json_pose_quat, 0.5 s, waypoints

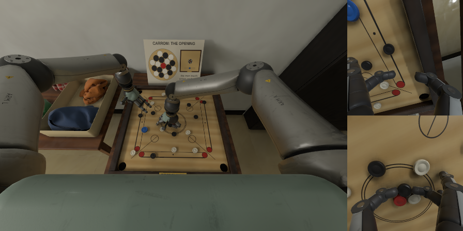R 480 26 7, 3 8 -100, 35 93 8, 26, tips 0 -24 129, 23 79 145, 0 21 130, -23 80 144. L 610 257 58, 0 1 -100, 43 90 1, 37, tips 0 28 129, 23 -100 131, 0 -26 131, -23 -103 129. Base. Head 0 57. Camera 126 1 677, 54 0 -84, 0 -100 0
{"right": {"position": [0.480, 0.026, 0.007], "rotation": [0.006, 0.179, 0.983, 0.041], "gripper": 0.026, "thumb": [0.000, -0.024, 0.129], "index": [0.023, 0.079, 0.145], "middle": [0.000, 0.021, 0.130], "ring": [-0.023, 0.080, 0.144]}, "left": {"position": [0.610, 0.257, 0.058], "rotation": [0.002, 0.219, 0.976, 0.004], "gripper": 0.037, "thumb": [0.000, 0.028, 0.129], "index": [0.023, -0.100, 0.131], "middle": [0.000, -0.026, 0.131], "ring": [-0.023, -0.103, 0.129]}, "base": [0.000, 0.000, 0.000], "head": [0.000, 0.995]}

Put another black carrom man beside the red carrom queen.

{"right": {"position": [0.471, 0.018, 0.037], "rotation": [0.002, 0.187, 0.982, 0.036], "gripper": 0.037, "thumb": [0.000, -0.029, 0.129], "index": [0.023, 0.096, 0.134], "middle": [0.000, 0.026, 0.130], "ring": [-0.023, 0.098, 0.133]}, "left": {"position": [0.609, 0.256, 0.057], "index": [0.023, -0.103, 0.128], "middle": [0.000, -0.026, 0.130]}}
